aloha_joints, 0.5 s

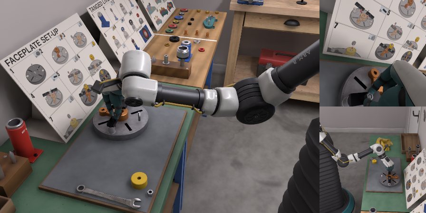R joints 25 21 81 -11 -84 54, 521 -464 88, 1 1 -100, 50 -87 0, 0, tips 16 36 124, 16 59 126, 7 44 64, -10 42 57, -22 41 52. Torso joints 428. Base. Camera 520 269 633, -15 -80 -58, -98 19 0
[0.430, 0.360, 1.409, -0.188, -1.465, 0.949, 0.00, 0.016, 0.036, 0.124, 0.016, 0.059, 0.126, 0.007, 0.044, 0.064, -0.010, 0.042, 0.057, -0.022, 0.041, 0.052, 0.428, 0.000, 0.000, 0.000]

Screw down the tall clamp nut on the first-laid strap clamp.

[0.670, 0.244, 1.030, -0.465, -1.715, 1.540, 0.01, 0.017, 0.048, 0.120, 0.018, 0.043, 0.120, 0.007, 0.045, 0.063, -0.010, 0.042, 0.056, -0.021, 0.041, 0.052, 0.428, 0.000, 0.000, 0.000]
